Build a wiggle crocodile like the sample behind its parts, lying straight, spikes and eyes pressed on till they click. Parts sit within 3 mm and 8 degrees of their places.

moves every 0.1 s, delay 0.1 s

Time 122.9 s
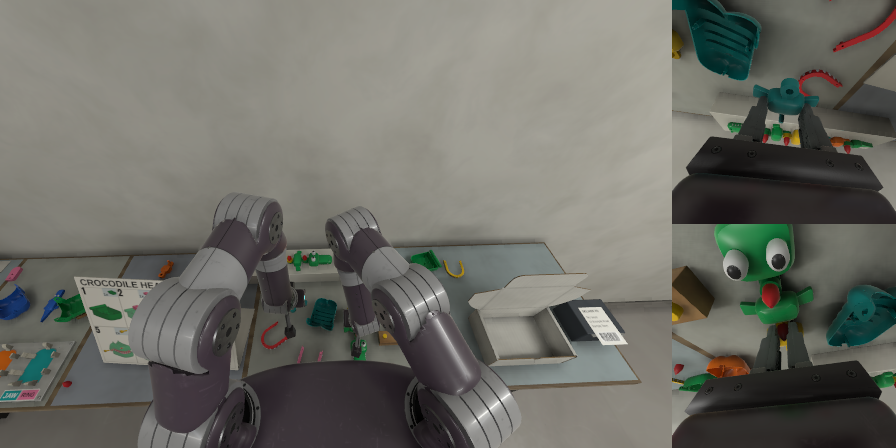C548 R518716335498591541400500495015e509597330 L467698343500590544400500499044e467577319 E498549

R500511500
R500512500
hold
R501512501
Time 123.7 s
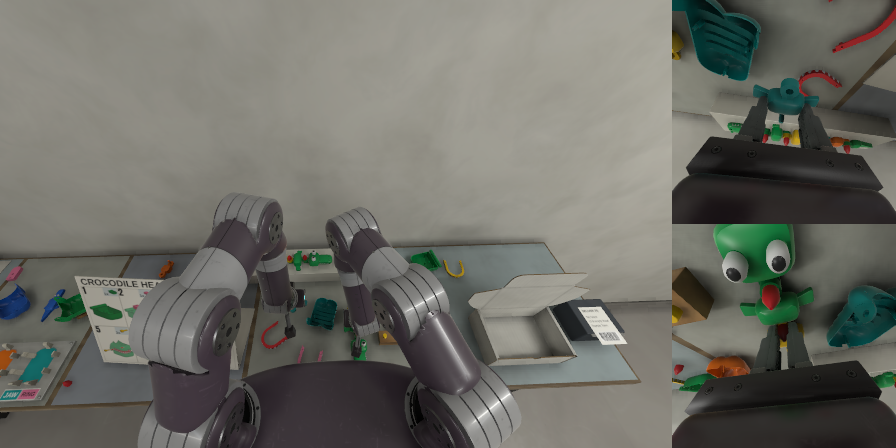C548 R518716335498591541400500495015e509597330 L467698344500590544400501499044e467577319 E498549

hold
hold
hold
hold
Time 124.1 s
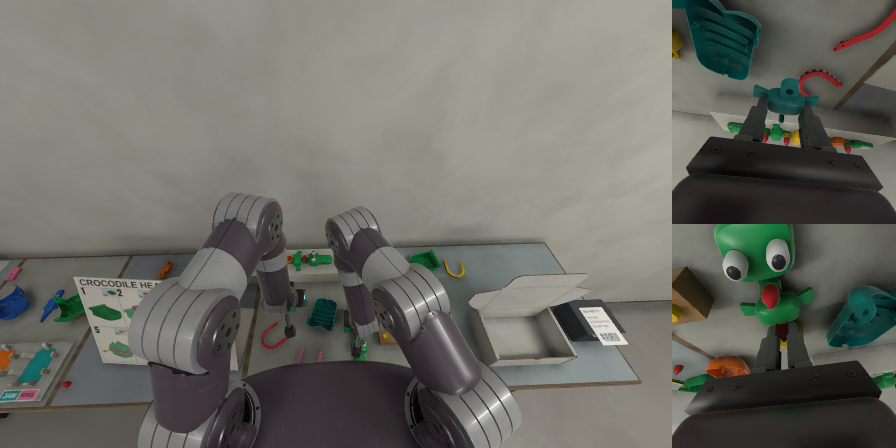C548 R518716335498591540400500495015e509597329 L467698343500590544400500499044e467577318 E498549

hold
hold
R500499499
R500498499
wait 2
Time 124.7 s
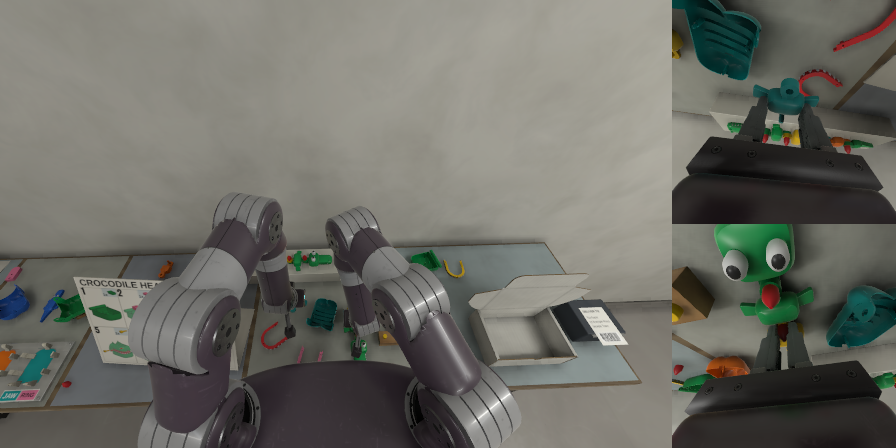C549 R518716334498592540400500495015e509596329 L467698343500590544400500499044e467577318 E498549

hold
R500499500500500500518
hold
hold
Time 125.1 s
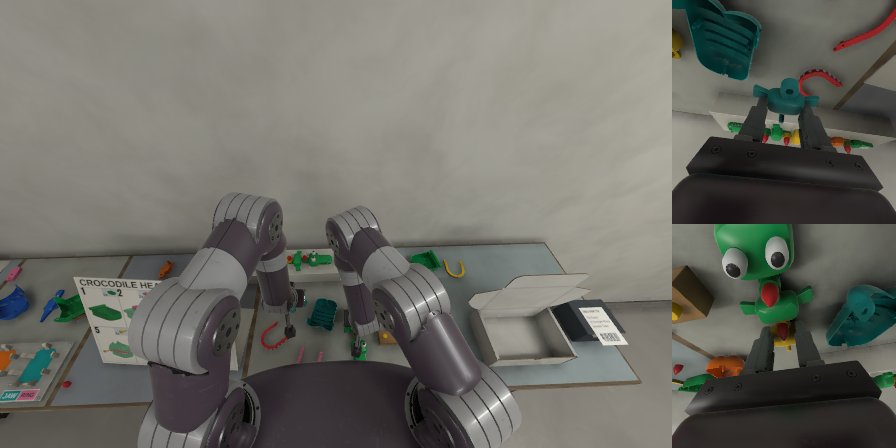C548 R518716335498592540400500495033e509596329 L467698343500590544400500499044e467577318 E498549

hold
R500496499
R500490499
R502481499
R506473500
